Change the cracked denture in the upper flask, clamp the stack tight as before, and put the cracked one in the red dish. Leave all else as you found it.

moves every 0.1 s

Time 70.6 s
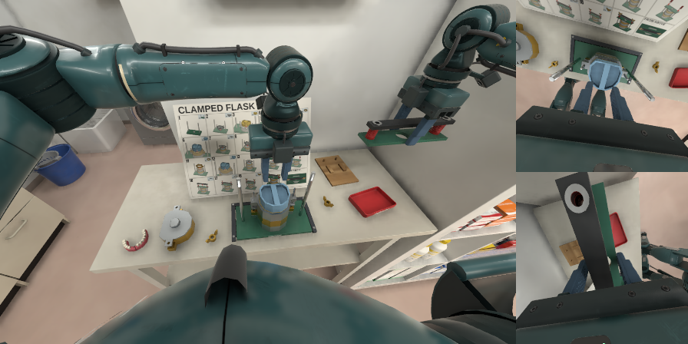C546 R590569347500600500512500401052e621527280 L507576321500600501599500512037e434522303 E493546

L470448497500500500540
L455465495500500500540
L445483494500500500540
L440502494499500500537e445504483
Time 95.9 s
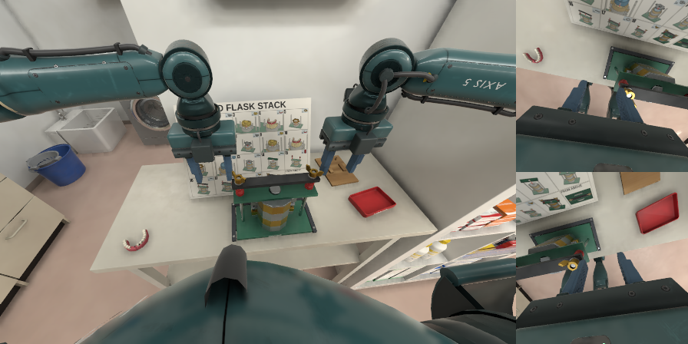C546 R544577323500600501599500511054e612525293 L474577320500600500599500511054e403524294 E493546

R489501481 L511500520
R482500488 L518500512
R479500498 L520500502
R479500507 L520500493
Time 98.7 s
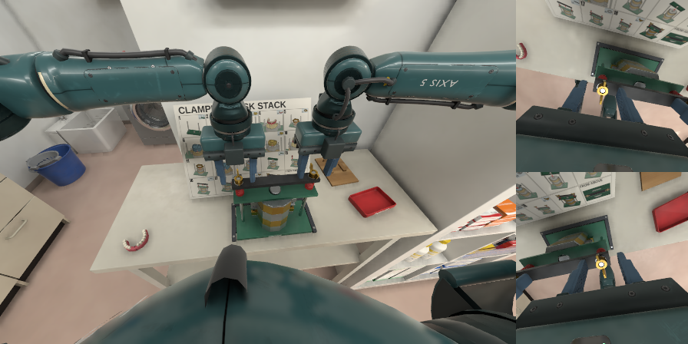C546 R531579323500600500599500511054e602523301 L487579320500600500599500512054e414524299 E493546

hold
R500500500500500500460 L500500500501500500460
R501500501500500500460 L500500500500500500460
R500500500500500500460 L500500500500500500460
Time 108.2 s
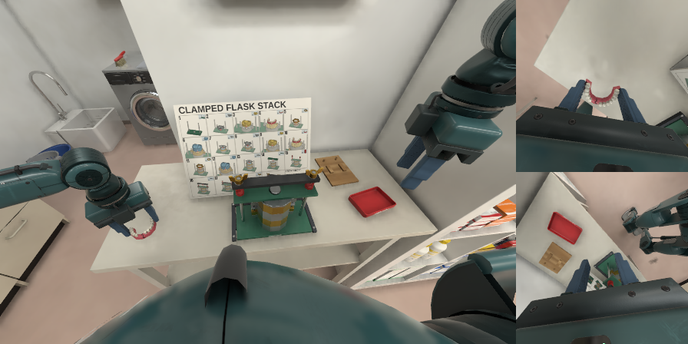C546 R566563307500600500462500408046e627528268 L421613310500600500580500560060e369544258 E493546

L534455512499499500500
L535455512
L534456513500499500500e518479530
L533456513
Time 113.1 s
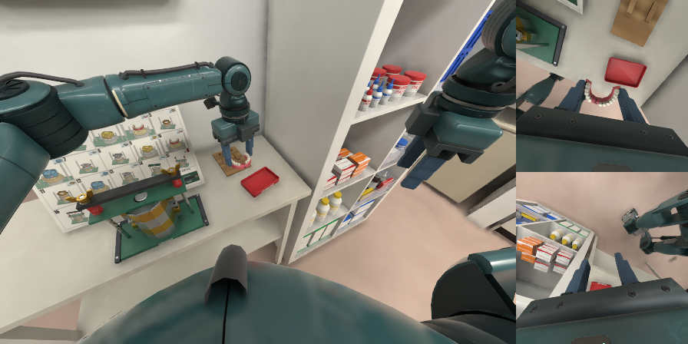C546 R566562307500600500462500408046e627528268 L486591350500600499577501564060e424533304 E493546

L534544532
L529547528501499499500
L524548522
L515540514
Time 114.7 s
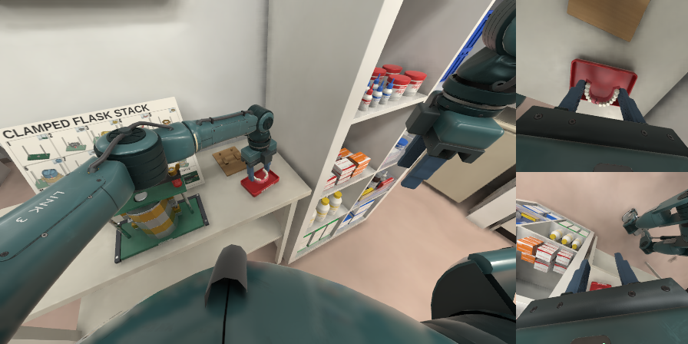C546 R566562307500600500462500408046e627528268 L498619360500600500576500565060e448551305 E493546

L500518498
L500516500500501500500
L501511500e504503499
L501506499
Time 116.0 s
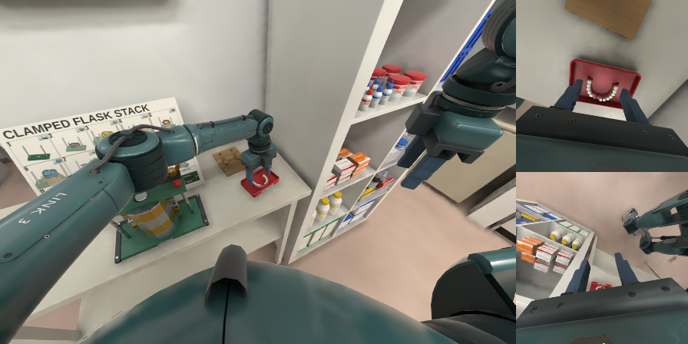C546 R566562307500600500462500408046e627528268 L498620360500600500577500564068e448552305 E493546

L495456488
L491452478e468469503
L487455470e464469500
L485457465499499500500
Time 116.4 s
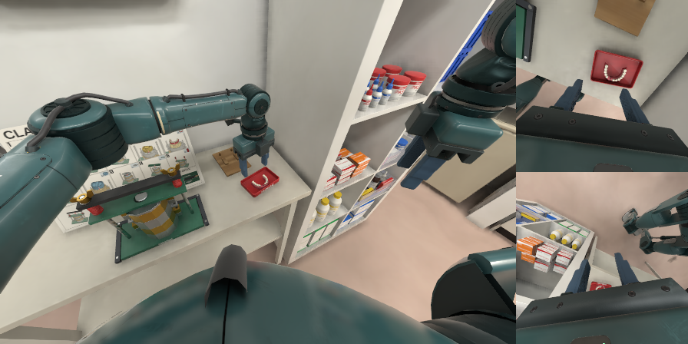C546 R566563307500600500462500408046e627528268 L494600350500600501577499564068e435540306 E493546

L485459462
L485462462499500501500
L485465464
L489473472
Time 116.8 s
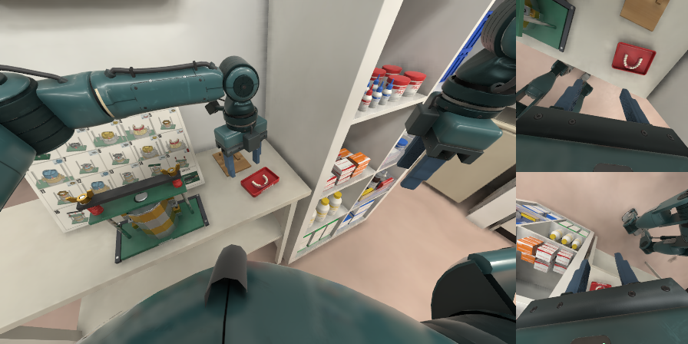C546 R566563307500600500462500408046e627528268 L488584334500600501577499564068e421531303 E493546

L492482481
L496492490
hold
hold
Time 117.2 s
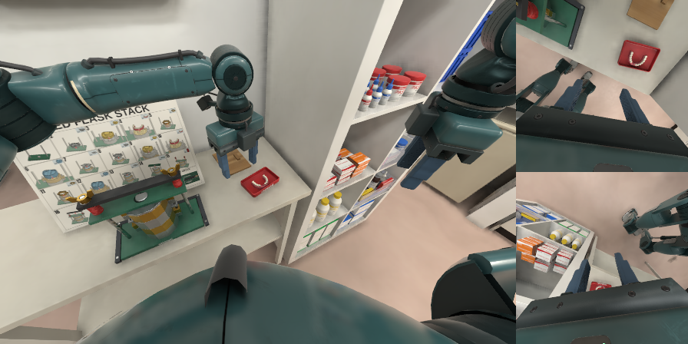C546 R566563307500600500462500408046e627528268 L487580331500600500576500564068e417529302 E493546

hold
hold
hold
hold
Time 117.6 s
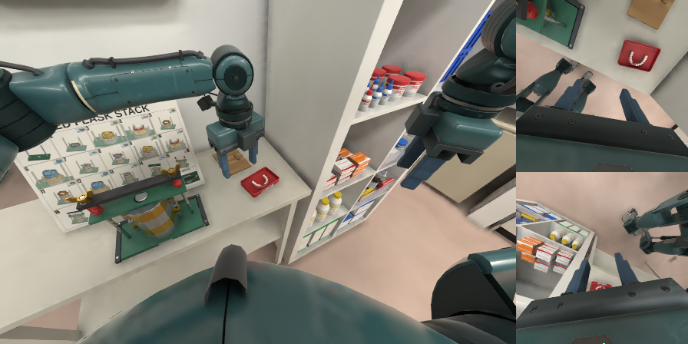C546 R566563307500600500462500408046e627528268 L487581331500600500576500564068e417529302 E493546

hold
hold
hold
hold
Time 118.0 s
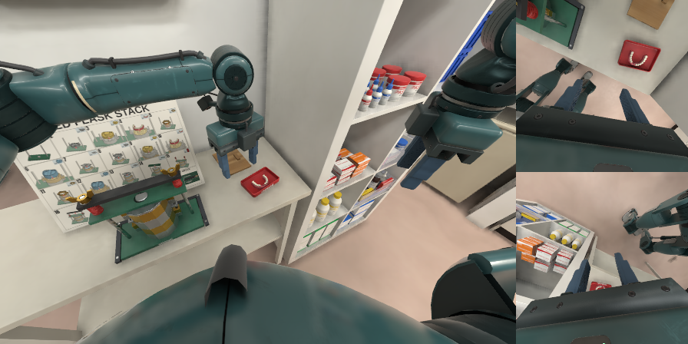C546 R566563307500600500462500408046e627528268 L487581331500600500576500564068e417529302 E493546

done
